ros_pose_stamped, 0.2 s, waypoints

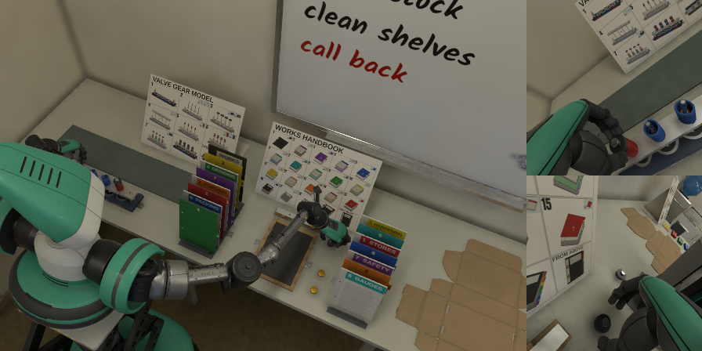R 597 -621 39, 0 0 -100, 25 -97 0, 47, tips 15 16 124, 24 78 126, 6 78 125, -10 41 66, -22 39 60. L 431 352 125, -1 -3 -100, -100 0 1, 22, tips 16 -28 125, 24 -65 126, 6 -66 125, -10 -43 56, -22 -42 51. Base. Camera -306 -719 1576, 55 23 -80, 42 -90 3
right_pose: {position: {x: 0.5968, y: -0.6213, z: 0.0386}, orientation: {x: 0.992, y: 0.129, z: 0.001, w: 0.000}}
right_gripper: {position: 0.0475}
right_thumb: {thumb_x: 0.0149, thumb_y: 0.0155, thumb_z: 0.1241}
right_index: {index_x: 0.0239, index_y: 0.0779, index_z: 0.1256}
right_middle: {middle_x: 0.0061, middle_y: 0.0781, middle_z: 0.1253}
right_ring: {ring_x: -0.0099, ring_y: 0.0405, ring_z: 0.0658}
right_little: {little_x: -0.0216, little_y: 0.0394, little_z: 0.0596}
left_pose: {position: {x: 0.4305, y: 0.3517, z: 0.1250}, orientation: {x: 0.709, y: -0.705, z: 0.007, w: 0.016}}
left_gripper: {position: 0.0218}
left_thumb: {thumb_x: 0.0155, thumb_y: -0.0285, thumb_z: 0.1248}
left_index: {index_x: 0.0238, index_y: -0.0648, index_z: 0.1256}
left_middle: {middle_x: 0.0063, middle_y: -0.0657, middle_z: 0.1248}
left_ring: {ring_x: -0.0103, ring_y: -0.0429, ring_z: 0.0562}
left_little: {little_x: -0.0221, little_y: -0.0421, little_z: 0.0508}
base: {forward: 0.0000, left: 0.0000, turn_left: 0.000}

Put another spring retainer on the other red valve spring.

right_pose: {position: {x: 0.5969, y: -0.6212, z: 0.0386}, orientation: {x: 0.992, y: 0.129, z: 0.001, w: 0.000}}
right_gripper: {position: 0.0478}
right_thumb: {thumb_x: 0.0150, thumb_y: 0.0148, thumb_z: 0.1242}
right_middle: {middle_x: 0.0060, middle_y: 0.0783, middle_z: 0.1252}
right_ring: {ring_x: -0.0099, ring_y: 0.0405, ring_z: 0.0652}
right_little: {little_x: -0.0215, little_y: 0.0394, little_z: 0.0596}
left_pose: {position: {x: 0.4309, y: 0.3517, z: 0.1203}, orientation: {x: 0.709, y: -0.705, z: 0.007, w: 0.016}}
left_gripper: {position: 0.0069}
left_thumb: {thumb_x: 0.0169, thumb_y: -0.0394, thumb_z: 0.1223}
left_index: {index_x: 0.0229, index_y: -0.0593, index_z: 0.1239}
left_middle: {middle_x: 0.0062, middle_y: -0.0615, middle_z: 0.1233}
left_ring: {ring_x: -0.0106, ring_y: -0.0423, ring_z: 0.0560}
left_little: {little_x: -0.0216, little_y: -0.0417, little_z: 0.0511}
base: {forward: 0.0000, left: -0.0001, turn_left: 0.000}
